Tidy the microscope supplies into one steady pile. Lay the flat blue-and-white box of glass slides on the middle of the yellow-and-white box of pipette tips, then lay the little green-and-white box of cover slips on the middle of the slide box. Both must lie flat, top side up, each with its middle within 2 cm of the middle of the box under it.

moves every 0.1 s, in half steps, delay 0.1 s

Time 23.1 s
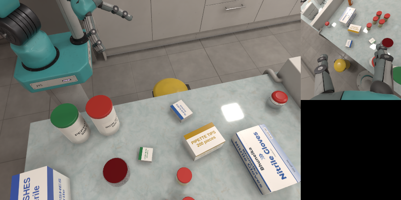C557 R470589364562572469440518422106t500436622i519562623m500562623r481562623

hold
Rr500502499
Rr500509496
Rr500512494
Rr500520488
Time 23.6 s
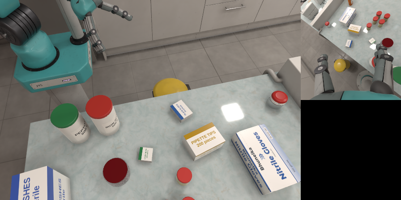C557 R470589364562572469440518422106t500436622i519562623m500562623r481565622

hold
Rr500512491
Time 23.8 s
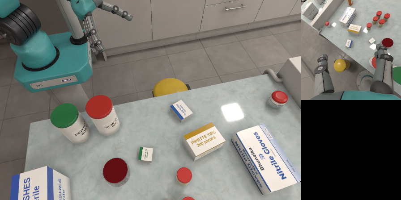C557 R470589364562572469440518422106t500436622i519562623m500562623r481574618

Rr500505496
Rr500503497
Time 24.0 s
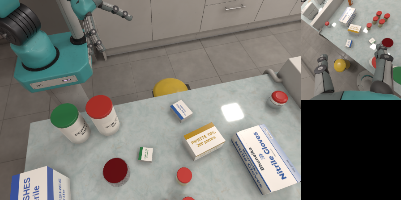C557 R470589364562572469440518422106t500436622i519562623m500562623r481582612

hold
R508510500t500504500i500496500m500496500
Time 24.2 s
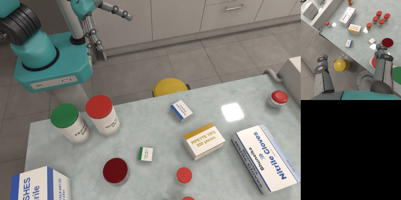C557 R470589364562572469440518422106t500436622i519562623m500562623r481585610

R520528499500502502500t500507500i500493500m500493500
R534550496500506504500t500510500i500490500m500490500
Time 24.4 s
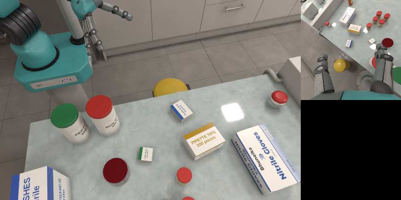C557 R470589364562572469440518422106t500437622i519562623m500562623r481586609

R546566496500508504500t500506500i500501500m500501500
R556578495500508506500t500509502i500493501m500493501r500498502
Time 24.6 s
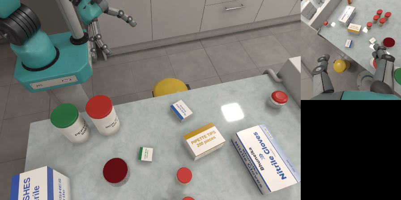C557 R474594363561573468438518423098t500442622i519555624m500555624r481586608

R560584495500510508500t500498499i500499499m500499499r500501500
R560588495500512508500t500500499i500497499m500497499
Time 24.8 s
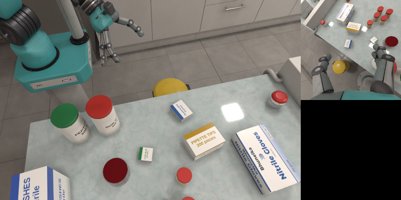C557 R479602363558574466436516425095t500446623i519556624m500556624r481586609

R560588495498512508500t500501499i500498499m500498499
R560590493498512510500t500503500i500498500m500498500
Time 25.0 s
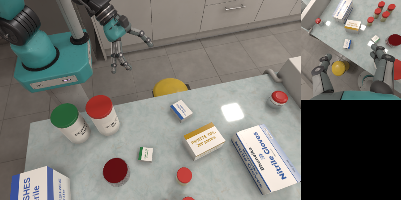C557 R486612362554576464432514428092t500446622i519552623m500552623r481586608

R558588493500514510500t500517502i500486502m500486502r500498501
R558590495500514510500t500500499i500499500m500499500r500501499
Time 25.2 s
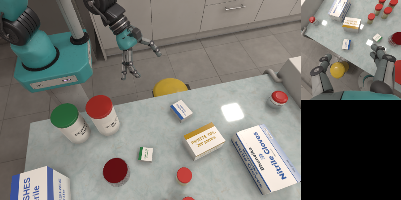C557 R491619362551577462429512430090t500446622i519551623m500551623r481585609

R558588495500512510500t500503500i500497500m500497500r500501499
R558592495500512508500t500495499i500505499m500505499r500503497
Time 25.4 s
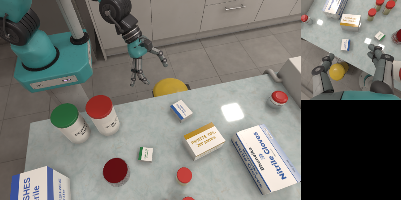C557 R498630361545579459425509435076t500454623i519545624m500545624r481583611

R556590495500512508500i500504499m500504499r500503497
R554592495500512508500
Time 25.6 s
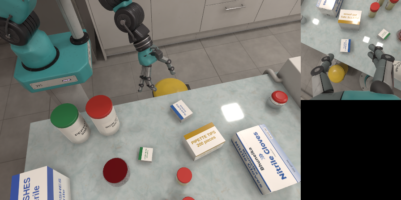C557 R503638360541581458422507437080t500451623i519547624m500547624r481584611

R552592495498512508500r500502498
R548590496498510506500
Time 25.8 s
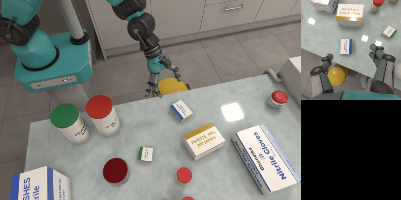C557 R510650360536582456419504442085t500449622i519549623m500549623r481583611

R544586496500508506500
R536574496r500502498
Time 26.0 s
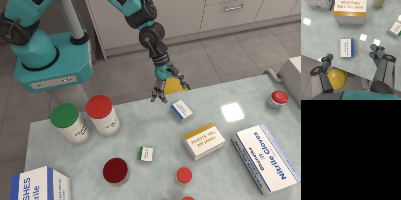C557 R515660359532583454416501445086t500449622i519550623m500550623r481583612

R526558499500502502500
R516540497r500502498
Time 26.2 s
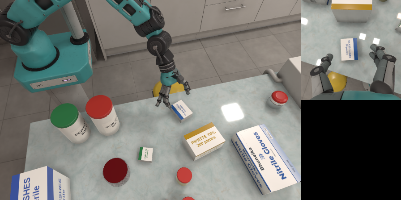C557 R519666359529584454415500447086t500449622i519550623m500550623r481582612

R510526498r500502498
R506514500r500502498
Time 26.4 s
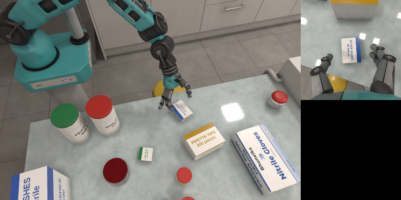C557 R521673359529584454415500447086t500449622i519550623m500550623r481582613

R502508500
R502504500
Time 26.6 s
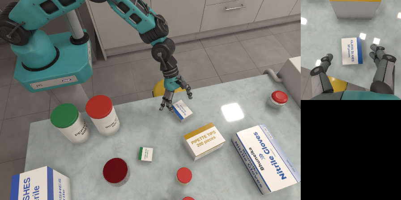C557 R522674359529584454415500447086t500449622i519550623m500550623r481581613

hold
Rr500504497
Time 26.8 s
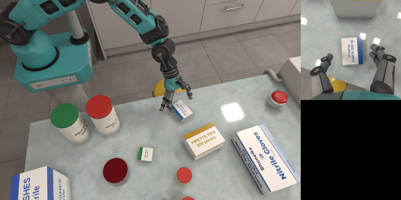C557 R522675359529584454415500447086t500449622i519550623m500550623r481580614

hold
Ri500499500m500499500r500506495
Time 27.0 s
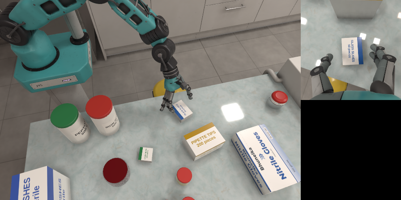C557 R522675359529584454415500447086t500449622i519550623m500550623r481580614

R498510496t500503499i500496500m500496500
R495526488t500504499i500495500m500495500
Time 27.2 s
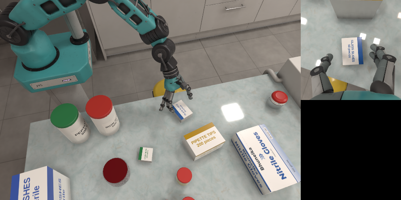C557 R522675359529584454415500447086t500449622i519550623m500550623r481583611

R497538484i500495500m500495500
R501538486500498500500t500503500i500494500m500494500
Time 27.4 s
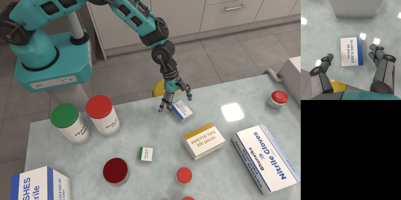C557 R522677358529584454415500447081t500451622i519547623m500547623r481586609

R504532492t500502500i500494500m500494500
R502524494t500502500i500494500m500494500
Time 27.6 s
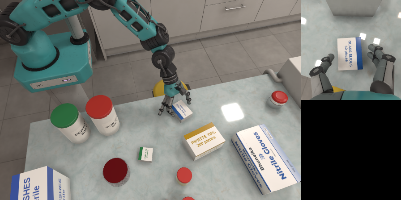C557 R522681356529584454415500447077t500453622i519545623m500545623r481586609

R502514496t500503500i500494500m500494500
R502506498t500504500i500495500m500495500
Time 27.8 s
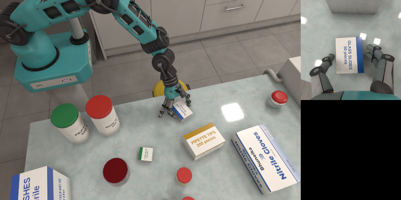C557 R522684355529584454416500446072t500453622i519541623m500541623r481586609

Rt500504500i500495500m500495500
Rt500505500i500495500m500495500
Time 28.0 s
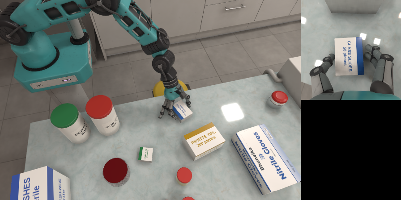C557 R522685355529584454416500446068t500455622i519538623m500538623r481586609

Rt500505500i500495500m500495500
Rt500505500i500495500m500495500
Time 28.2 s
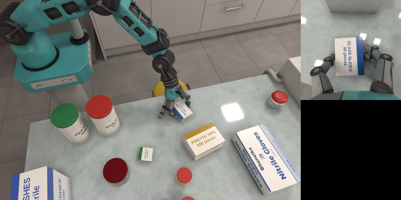C557 R522685355529584454416500446063t500457622i519535623m500535623r481586609

Rt500505500i500495500m500495500
Rt500499500i500499500m500499500
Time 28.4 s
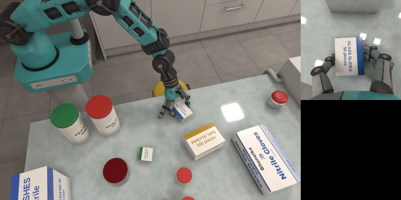C557 R522685355529584454416500446058t500459622i519533623m500533623r481586609

Rt500505500i500496500m500496500r500499500
Rt500511499i500493499m500492499r500497503
Rt500516499i500489499m500489499r500495504
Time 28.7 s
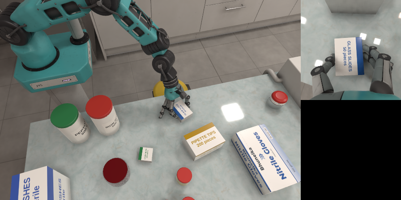C557 R522685355529584454416500446057t500460622i519532623m500532623r481585610

Rr500495504
Rt500516498i500488498m500487498r500495504
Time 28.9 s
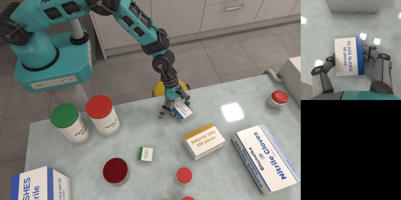C557 R522685355529584454416500446055t500461621i519531623m500531623r481584611

R500488500r500495504
R502470498r500494504
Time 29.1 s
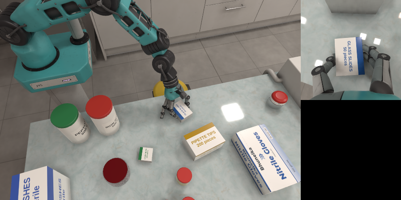C557 R522685355529584454416500446054t500462622i519531623m500531623r481580614

R506446490500502500500i500488498r500494504
R509426478500504500500r500494504
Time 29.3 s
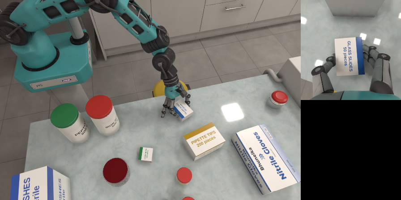C557 R523682355529584454416500446054t500462621i519531623m500531623r481578615

R520418459500506498500r500494503
R527424439500508500500
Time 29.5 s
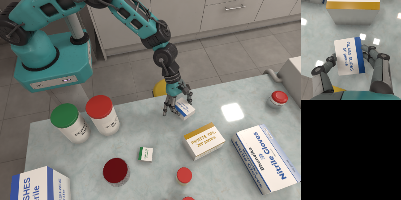C557 R524672352529584453415500448054t500462621i519530623m500531623r481573618

R534440424500510500500
R540456414500510500500i500491499r500496502
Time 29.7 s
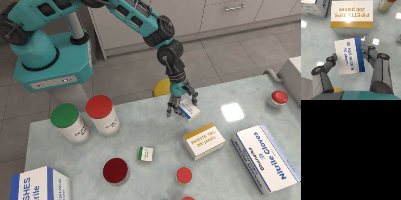C557 R527665345527584452413500451054t500463621i519526622m500532623r481570620

R540476412500508500500i500495499m500485497r500496502
R540492412500508500500
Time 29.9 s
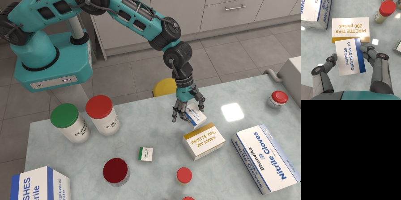C557 R531661335525584452411500454054t500463621i519526623m500532623r481568621

R534504424
R527512441
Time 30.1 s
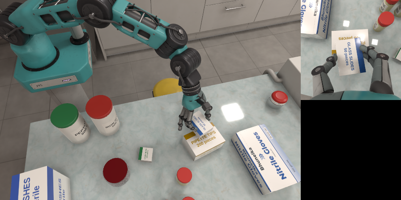C557 R536661327524584451410500456054t500463621i519526623m500532623r481566622

R518512461498502498500
R511512477
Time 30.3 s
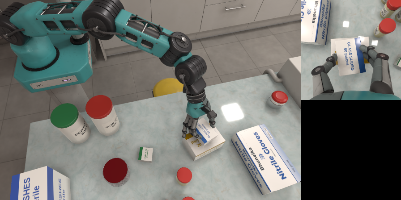C557 R538662322524584451410500457054t500463621i519527623m500532623r481566622

R506506490
R502502496
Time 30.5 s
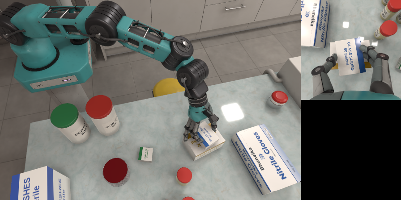C557 R539664319523584451410500457054t500463621i519527623m500532623r481566622

hold
hold
hold
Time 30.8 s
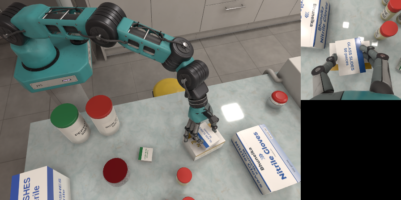C557 R539664319523584450410500457054t500463621i519527623m500532623r481566622

R502504502500506500500
R504508502500512500500
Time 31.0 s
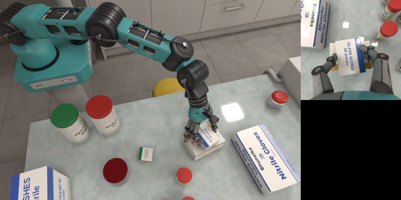C557 R539664319523584450409500458054t500463621i519527623m500532623r481566622

R504510502500512500500
R500508502500510500500
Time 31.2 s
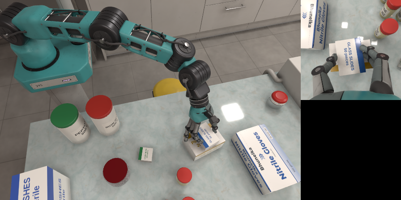C557 R540665319521584449407500462054t500463621i519527622m500532623r481566622

R500508502500506500500
R500508502
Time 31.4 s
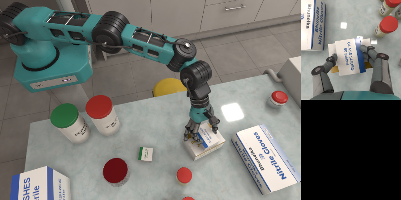C557 R539666319520584449406500465054t500463621i519527622m500532623r481566622

R500504500
R500504500
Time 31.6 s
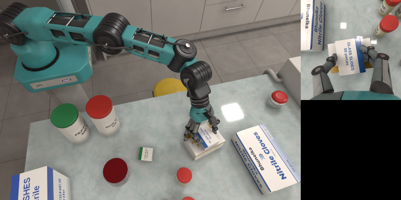C557 R539667319519583448406500466054t500463621i519527622m500532623r481566622

hold
hold
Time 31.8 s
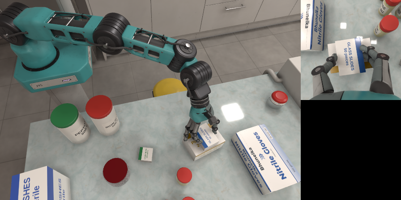C557 R539667319519583448406500466054t500463621i519527622m500532623r481566622

Rt500507500i500497500m500492499
R500500500t500499500i500499500m500499500
Ri500501500m500501500
hold
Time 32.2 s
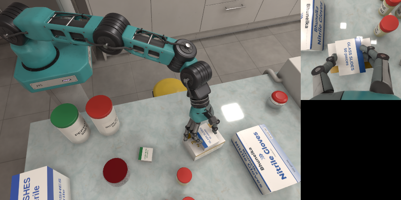C557 R539667319519583448406500466056t500462621i519527622m500533624r481566622

Rt500499500i500502500m500501500
R500498498i500503500m500501500
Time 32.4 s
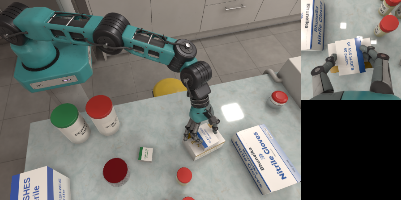C557 R539667319519584448406500466058t500461621i519527622m500534624r481566622

R496482498t500495500i500507501m500505500r500501499
R486462497500502500500t500492500i500516501m500509500r500511494
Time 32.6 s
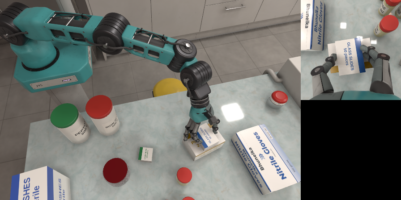C557 R539666319519584448406500466059t500460621i519527622m500534624r481566622

R460450494500508500500t500491500r500514492
R431456489500516500500t500495500i500509500r500514492
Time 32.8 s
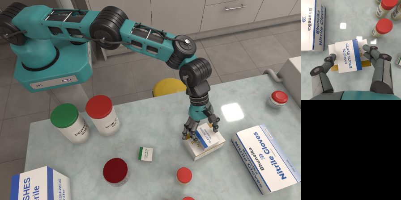C557 R537662319518584448406500467069t500456622i519536623m500539624r481571619

R409472486502522500500t500499500r500511492
R399494487502526500500t500503500i500501500r500508494
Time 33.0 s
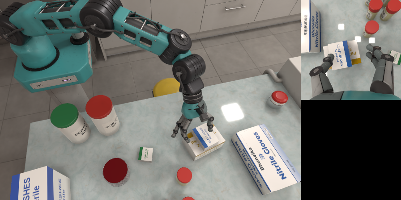C557 R529657317515583447404500473075t500452622i519542623m500542624r481580614

R395514487500528502500
R397528487500528502500
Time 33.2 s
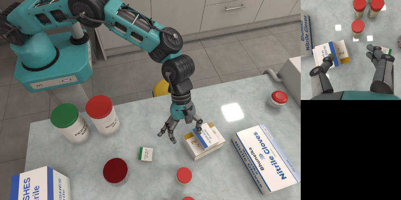C557 R518657316510584446402501482074t500454622i519542623m500543624r481583611

R403538487502528502500
R407546487502528500500
